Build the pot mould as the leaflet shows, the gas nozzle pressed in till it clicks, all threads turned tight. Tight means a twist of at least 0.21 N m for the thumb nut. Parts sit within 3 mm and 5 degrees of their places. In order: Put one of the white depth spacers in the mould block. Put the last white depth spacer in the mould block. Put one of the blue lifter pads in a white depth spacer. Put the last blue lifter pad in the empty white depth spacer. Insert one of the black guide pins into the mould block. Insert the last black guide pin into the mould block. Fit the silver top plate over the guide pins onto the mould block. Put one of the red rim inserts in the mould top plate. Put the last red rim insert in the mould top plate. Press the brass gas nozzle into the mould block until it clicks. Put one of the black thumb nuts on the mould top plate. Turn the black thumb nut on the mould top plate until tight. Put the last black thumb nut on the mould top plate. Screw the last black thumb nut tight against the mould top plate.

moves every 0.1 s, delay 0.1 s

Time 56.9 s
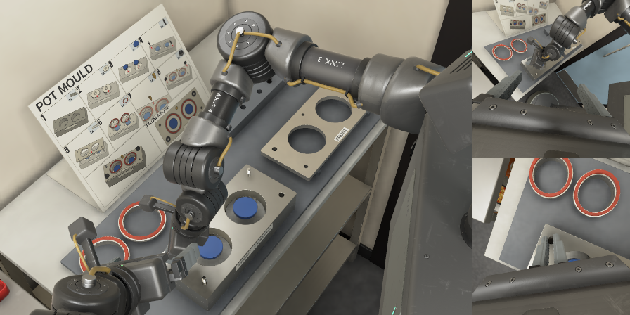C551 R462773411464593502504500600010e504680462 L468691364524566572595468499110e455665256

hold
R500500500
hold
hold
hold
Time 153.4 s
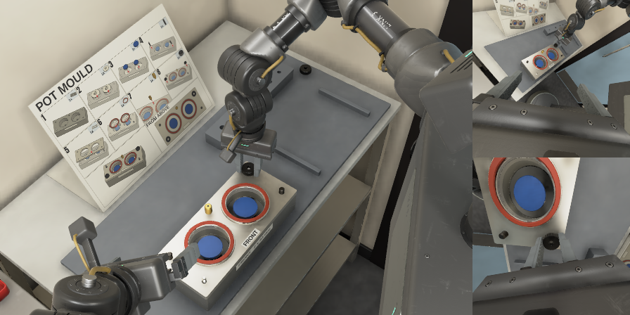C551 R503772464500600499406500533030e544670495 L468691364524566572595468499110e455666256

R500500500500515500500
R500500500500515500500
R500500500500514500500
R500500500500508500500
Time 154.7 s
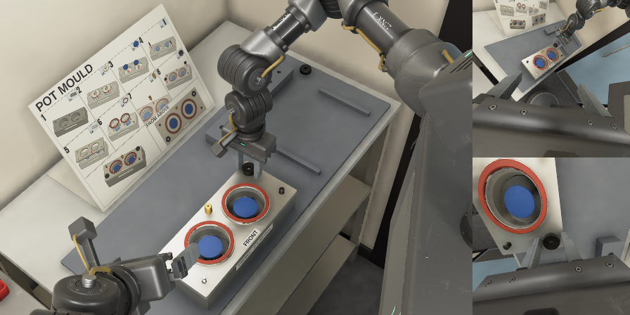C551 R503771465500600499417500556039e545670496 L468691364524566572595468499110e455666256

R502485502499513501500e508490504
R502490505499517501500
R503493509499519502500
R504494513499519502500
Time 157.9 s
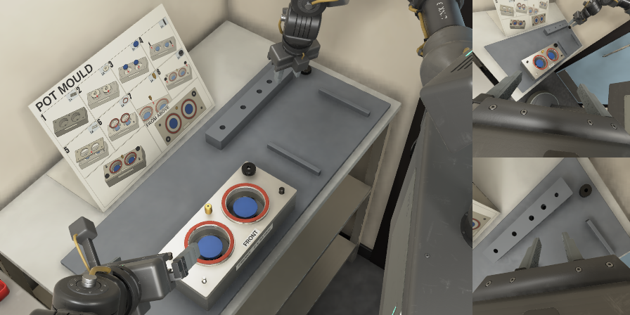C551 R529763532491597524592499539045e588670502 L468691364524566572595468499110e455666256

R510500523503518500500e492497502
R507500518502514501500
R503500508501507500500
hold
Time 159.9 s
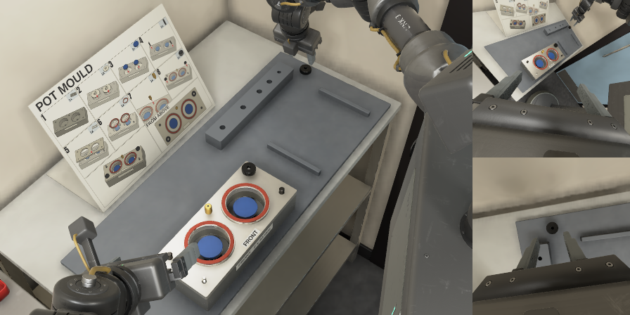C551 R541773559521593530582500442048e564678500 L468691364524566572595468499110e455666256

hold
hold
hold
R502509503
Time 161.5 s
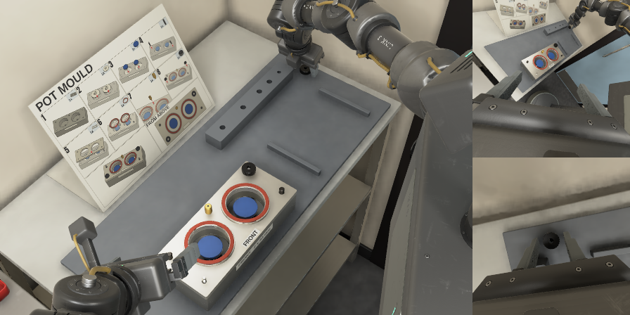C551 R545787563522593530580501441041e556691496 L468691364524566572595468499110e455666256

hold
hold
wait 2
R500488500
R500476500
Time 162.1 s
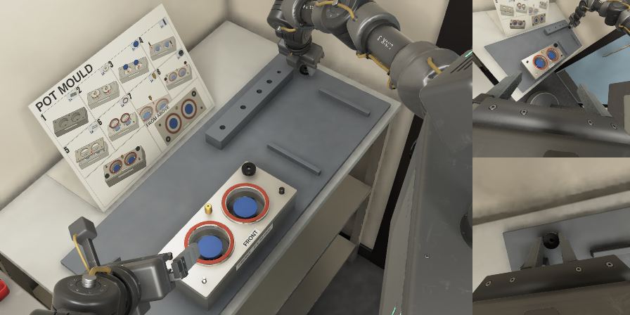C551 R545787563522593530580501441030e556691496 L468691364524566572595468499110e455666256

R501469499500497500500
R500468498500492500500e523469511
R498469495499487500500
R496472492499484499500
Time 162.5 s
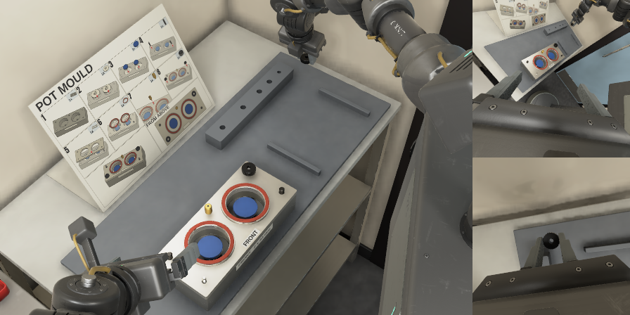C551 R544776563520593532584501445030e564680500 L468691364524566572595468499110e455666256

R494476487500482499500
R491480483500481500500
R490486478500481500500
R488490473500482500500
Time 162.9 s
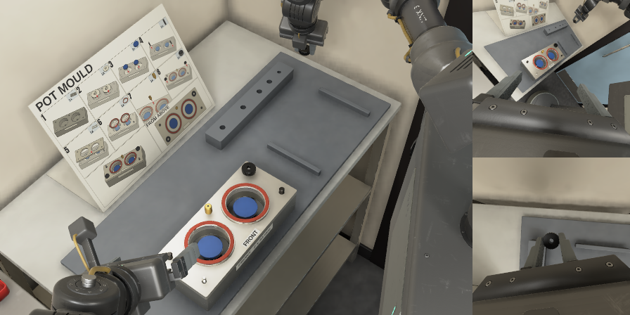C551 R542765558512593536595500468030e577671503 L468691364524566571595467498110e455666256

R486494468500482500500
R485497465499482500500
R484499464499482500500
R484500464499481500500
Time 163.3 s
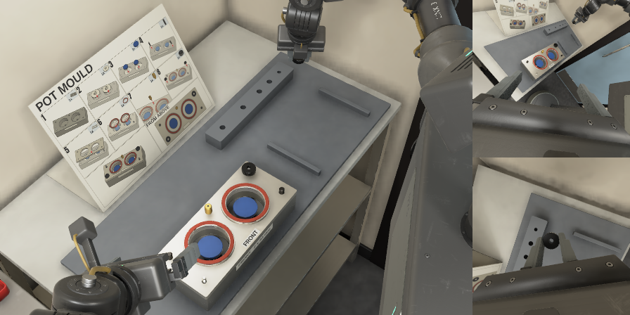C551 R536762545502593538600500495030e586669503 L468691364524566572595468498110e455666256

R485500463500481500500
R485500462500482501500
R485500463499482501500
R485500463499481500500
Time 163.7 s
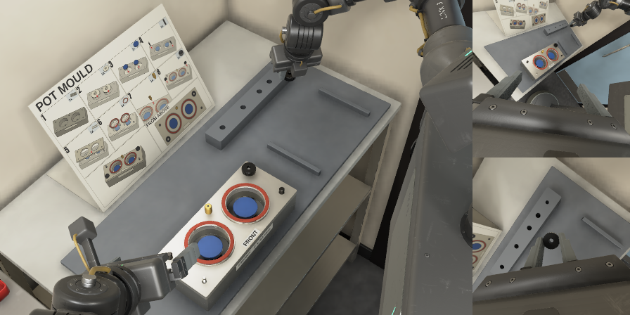C551 R529762529491593537597500523030e589669502 L468691364524566571595468499110e455666256

R485500463500481500500
R485500463500482500500
R485500463499482500500
R485500462499482500500e490498501
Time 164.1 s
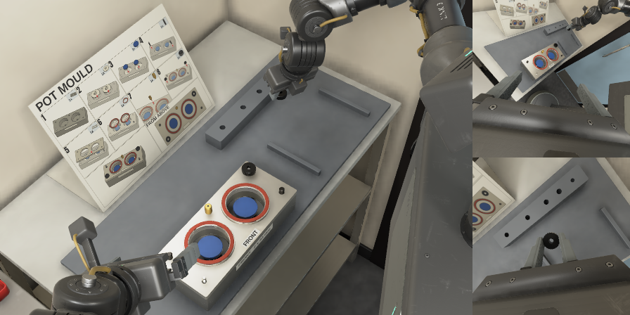C551 R522762513482593533587500549030e589670502 L468691364524566571595468499110e455666256

R485500462500482500500e488498502
R484500463500481500500e487499502
R485500463500481500500e486500500
R485500462500481500500e483500500
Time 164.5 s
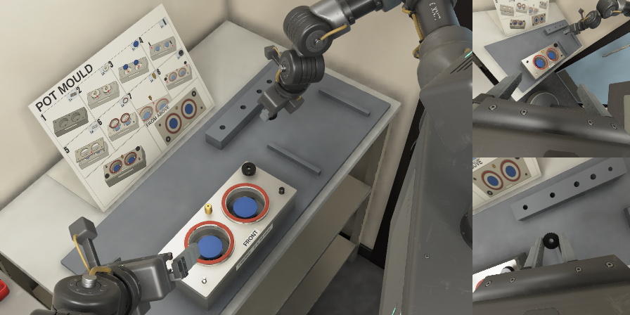C551 R516762497474593527571500571030e584669503 L468691364524566571595468499110e455666256

R486500462500482500500e481500500
R486500462499482500500
R486499462499482500500
R486500462500481500500
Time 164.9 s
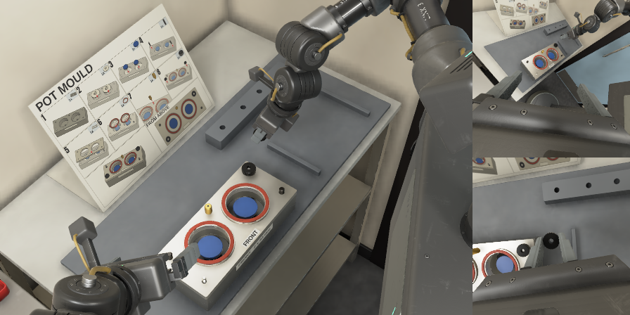C551 R509762481467593518549500587030e576669503 L468691364524566572595468499110e455666256

R486500462500481500500
R486500462500482500500
R486499462499482500500
R486499462499481500500e473499495
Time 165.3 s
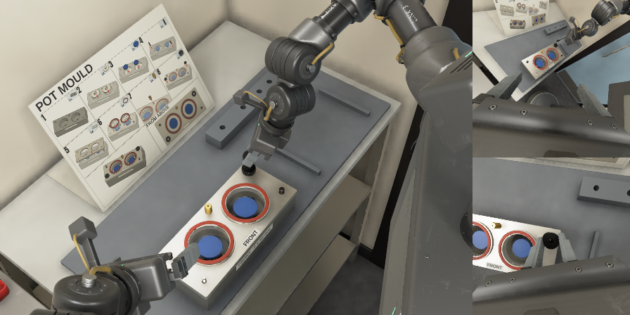C551 R503762465464593509523500597030e565671501 L468691364524566571595468499110e455666256

R486500462500481500500
R486499461500482500500
R487500461500482500500
R488500464500483500500
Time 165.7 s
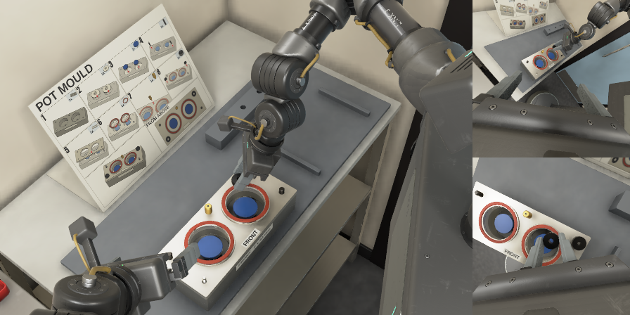C551 R497762448463593498495500600030e552671498 L468691364524566572595468499110e455666256

R493500477499489500500
hold
hold
hold
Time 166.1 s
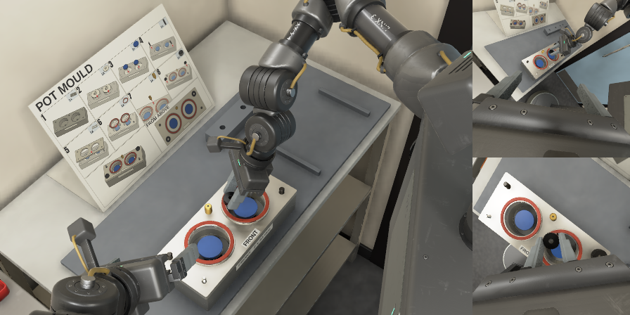C551 R493762438464593492479500598030e544672495 L468691364524566572595467499110e455666256

hold
hold
R495500484501492500500
R491500468501484500500e471499486
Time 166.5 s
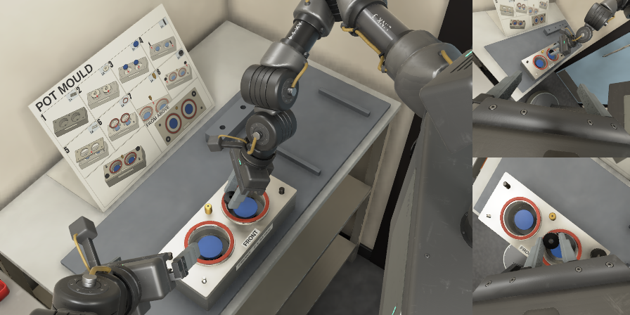C551 R493762439464593492479501598030e545672495 L468691364524566572595468499110e455666256

R488500461501481500500e466500484
R487500461500481500500e469501482
R488500461500481500500e470502482
R488500461500482500500e469502479
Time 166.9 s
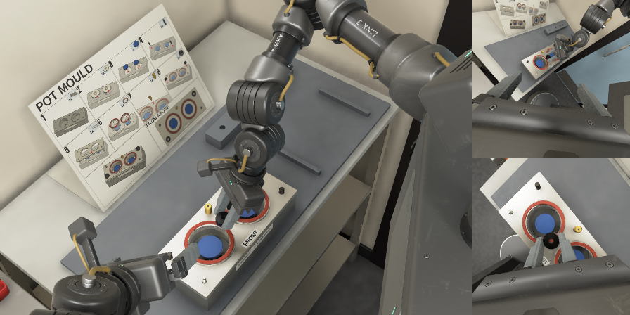C551 R488762424467593484455499589030e531672489 L468691364524566572595468499110e455666256

R487501458500482500500e466502473
R485502455500482500500e465502471
R487503461500482500500
R491504470499483500500
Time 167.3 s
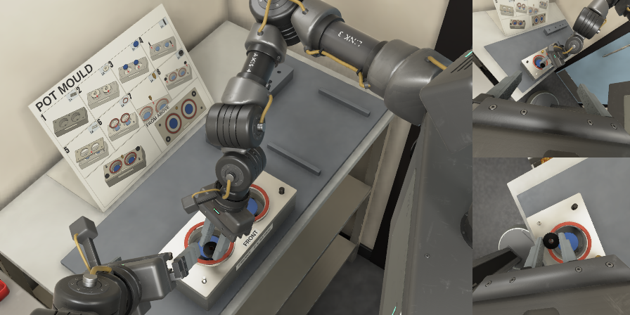C551 R483763406472593476433499574030e517673478 L468691365524566571595468499110e455666256

R495505482499485500500
R499505492500489500500
R500503498500494500500
R500501500
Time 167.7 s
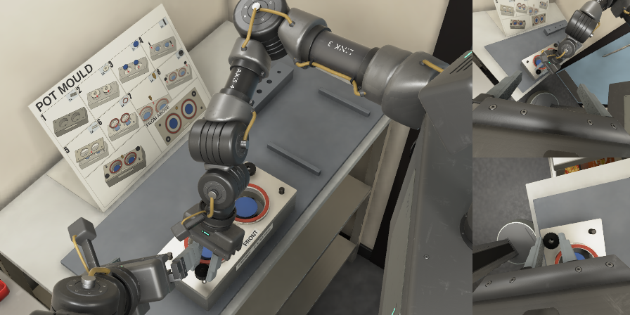C551 R480765397479593470418500557030e511675472 L468691364524566572595468499110e455666256

R500500500
hold
hold
R501502500
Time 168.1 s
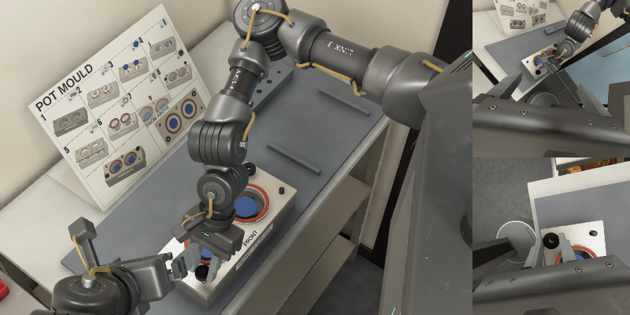C551 R480765397479593470417500556030e511675472 L468691364524566572595468499110e455666256

R501505500
R500506500
R500506500
R500506499
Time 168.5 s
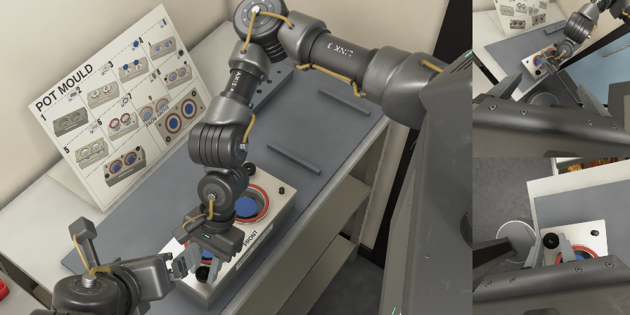C551 R480767397479593470417500556030e511677472 L468691364524566572595468499110e455666256

R500506499
R500505499
R500504499
hold
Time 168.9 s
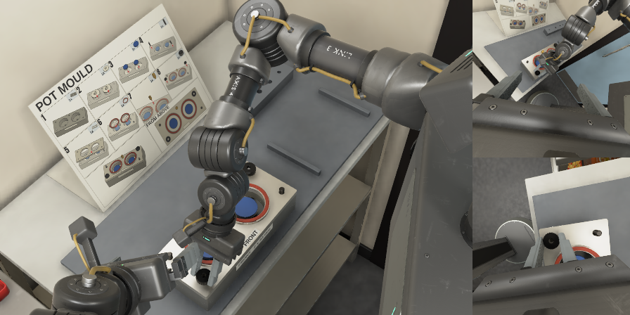C551 R480769397479593470417500556030e511679472 L468691365524566571595468499110e455666256

R500500499
hold
hold
hold
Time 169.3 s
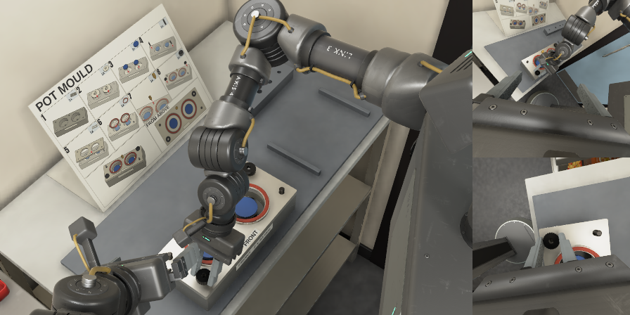C551 R480769397479593470417500556030e512679472 L468691364524566572595468499110e455666256

hold
hold
R500500499500500500514
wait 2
R500500499
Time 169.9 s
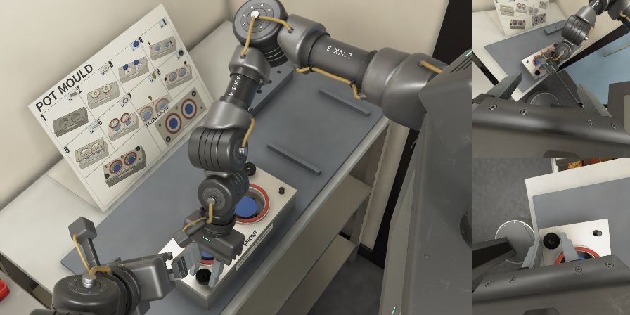C551 R480769397479593470417500556042e511679472 L468691364524566572595468499110e455666256

hold
R500500500501500499500
R500500500505500497500
R500500500509500494500
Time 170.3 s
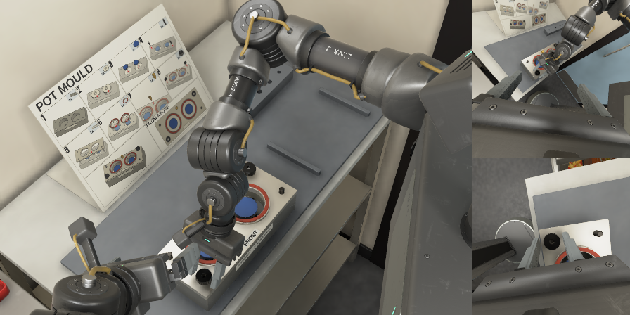C551 R480770397480594471417500556044e511679471 L468691364524566572595468499110e455666256

R500500500512500492500
R501500500513500491500
R501500501514500491500
R501500501512500492500
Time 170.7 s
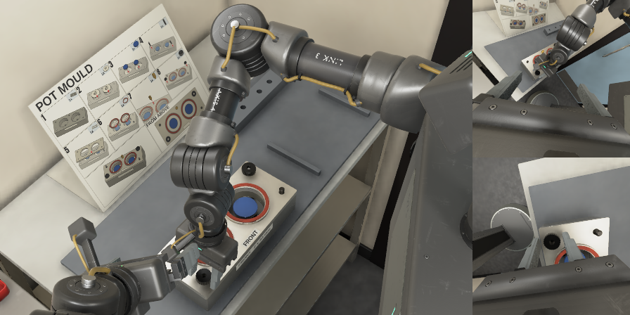C551 R480770397492599488417500556044e502674460 L468691364524566572595468499110e455666256

R501500501509500494500
R501500501506500496500
hold
hold
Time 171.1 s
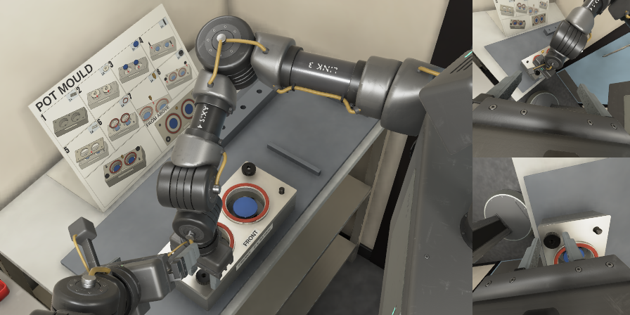C551 R480770397500600499417500556044e495671449 L468691364524566572595468499110e455666256

R500500500500500500472
hold
hold
hold
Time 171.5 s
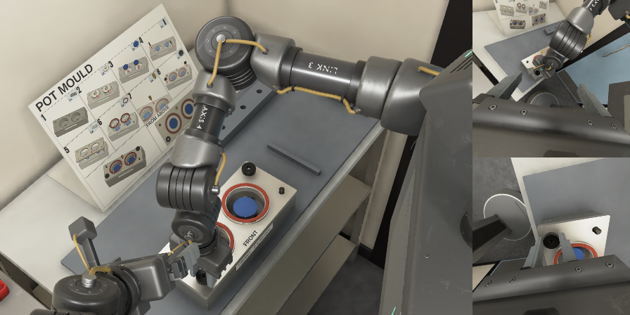C551 R480770397500600500417500556030e495671448 L468691364524566572595468499110e455666256

hold
hold
R501501500500507500500
R501501500500517500500
R501502499500533500500
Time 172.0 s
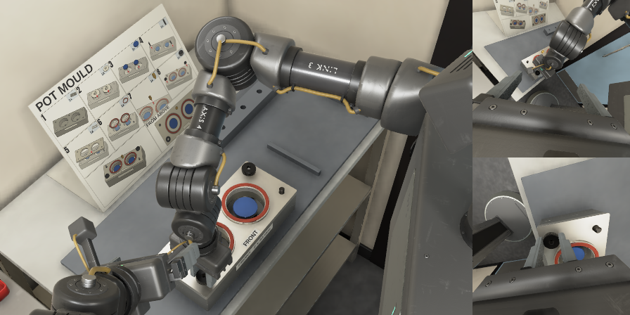C551 R480770397500600500422500562030e495671448 L468691364524566572595468499110e455666256

R501502499500546500500
R501502499500553500500e502509503
R501502499500555500500
R501502499500554500500
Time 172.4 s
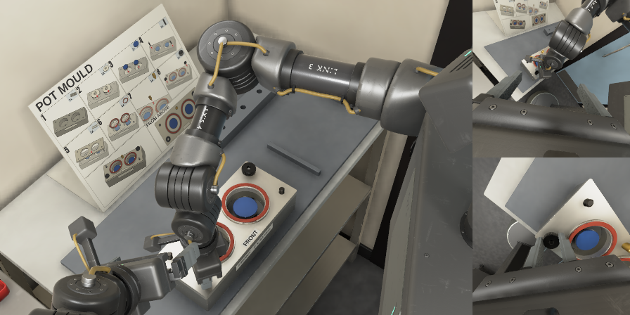C551 R480770398500600500477500597030e496674449 L468691365524566571595468499110e455666256

R501502499499553500500e500499500
R501502498499554500500
R501502498499554500500e500503499
R501502498499554500500
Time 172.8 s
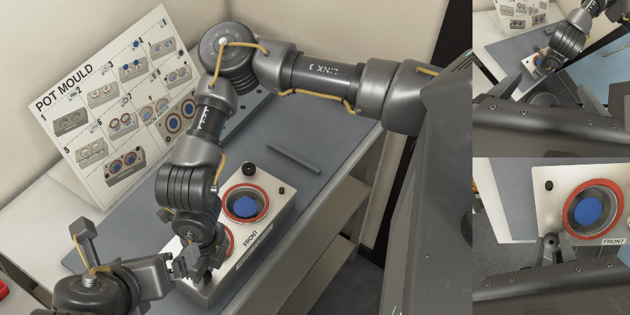C551 R480770398499600500553500585030e496675450 L468691364524566572595468499110e455666256

R501502498499554500500e499499498
R501502498499554500500
R501502497499554500500
R501502497499554500500e500500500
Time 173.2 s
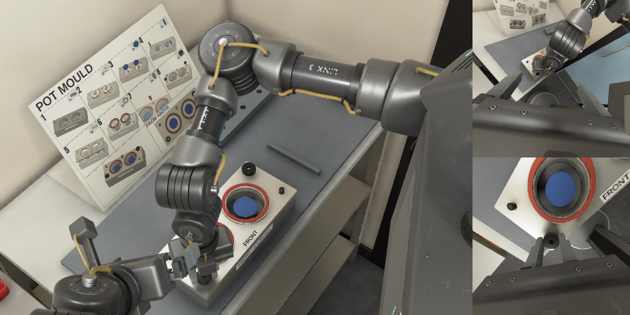C551 R480770398500600501598500521030e496675450 L468691364524566572595468499110e455666256

R500502497499553500500e499496499
R500502497499554500500
R500502497499554500500e501502502
R500502497499553501500e500497501
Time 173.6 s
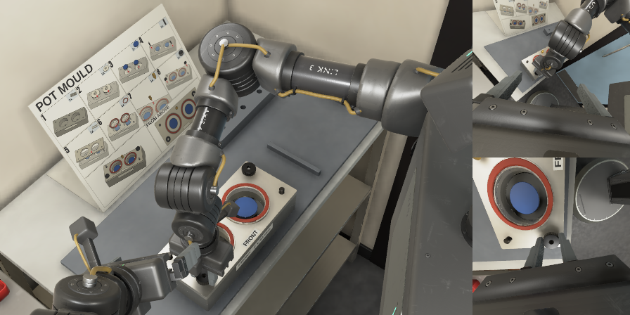C551 R480770398500600501584500445030e496676450 L468691364524566571595468499110e455666256

R499502498499554501500
R499502498499554500500
R499502498499551500510e502509502
R499502498499535501500
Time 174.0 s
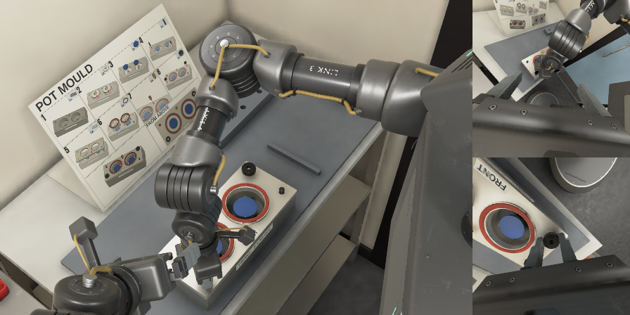C551 R480770398500600500521500402030e496677450 L468691364524566572595468499110e455666256

R499502498499514501500
R499501499499483500500
R500500500500458500500
R500500500500446501500e497489496
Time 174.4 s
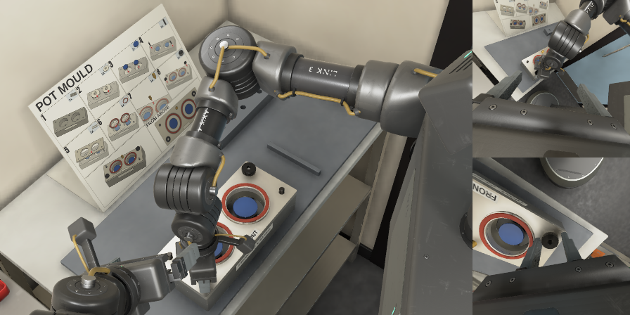C551 R480770397500600500520500402040e497678450 L468691364524566572595468499110e455666256

R500500500500444500500
R500499500500444500500
R501500500500444500500
R500500500500444501500
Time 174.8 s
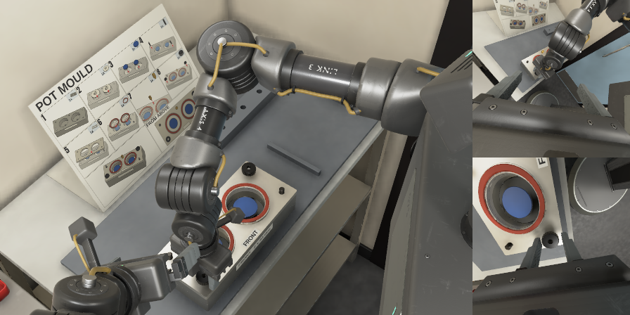C551 R480770397500600499585500448040e495674449 L468691364524566572595468499110e455666256

R500500500500444501500e497488495
R500499500501443500500
R500499500501444500500
R500500500500445500500
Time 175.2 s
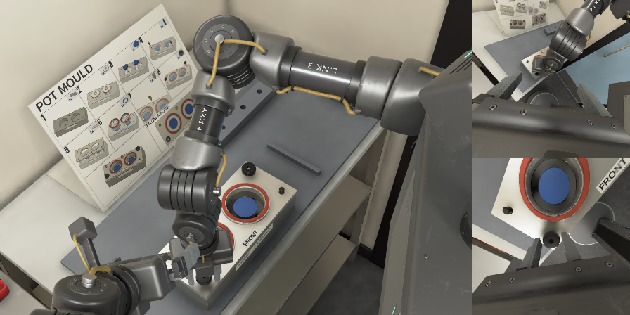C551 R480770397500600500596500528040e494669447 L468691364524566572595468499110e455666256

R500500500500444500500e498490496 Le500500500
R500500501500444500500
R500500500500443500500
R500500500500444501500e498490494
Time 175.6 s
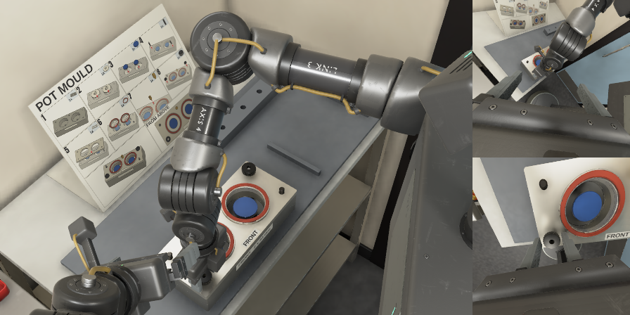C551 R480770397500600500544500590040e493665445 L468691364524566572595468499110e455666256

R501500500500445501500
R500499500500444500500e500498500
R500500500500444500500
R500500501500445500500e500500500
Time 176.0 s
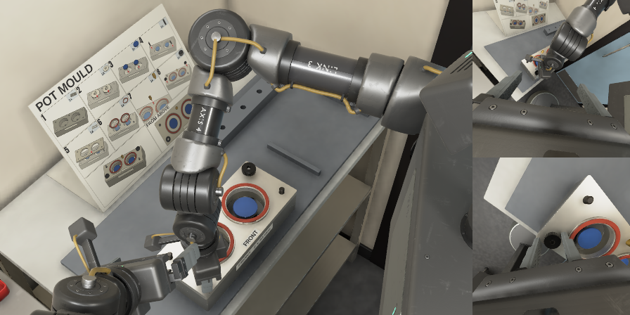C551 R480770397500600500463500593040e493662444 L468691364524566572595468498110e455666256

R500499500500444500500e500500500
R501500500500444500500
R500500500500448501500e501504502
R500499500500467501500
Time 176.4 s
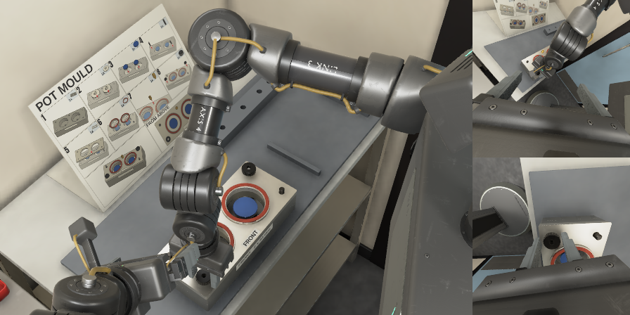C551 R480770397500600500407500537040e493662443 L468691364524566572595468499110e455666256

R501501500500488500500
R500500500
hold
R500500500500500500476
R500500500500497500500
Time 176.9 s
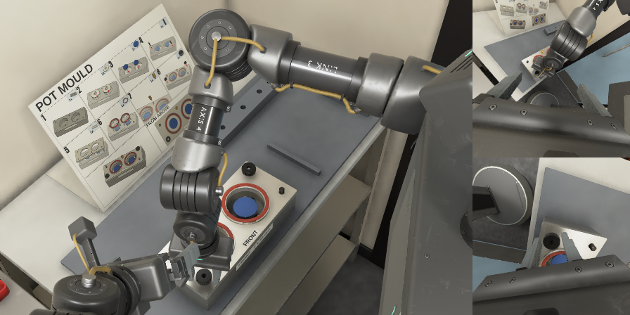C551 R480770397500600499402500518040e493663444 L468691364524566572595468499110e455666256

R500500500500499500500
R500500500500519500500
R500500500500542500500
R501500500500554500500
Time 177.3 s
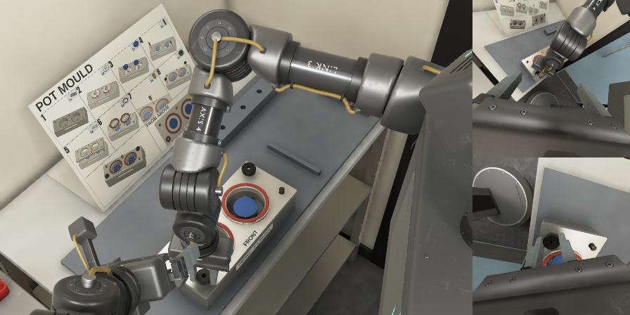C551 R480770397500600500403500526029e493664444 L468691364524566572595468499110e455666256

R501500500500556500500
R501500500500557499500
R501500500499556499500
R502500499499556500500
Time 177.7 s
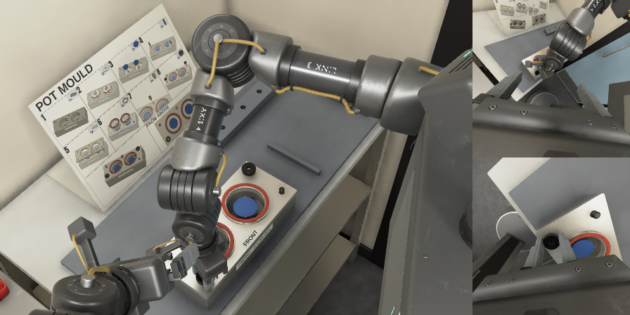C551 R480770397500600500453500588029e494669447 L468691364524566572595467499110e455666256

R502500499499556500500e502509503
R502500499499556499500
R502500498499556499500
R502500498499556500500
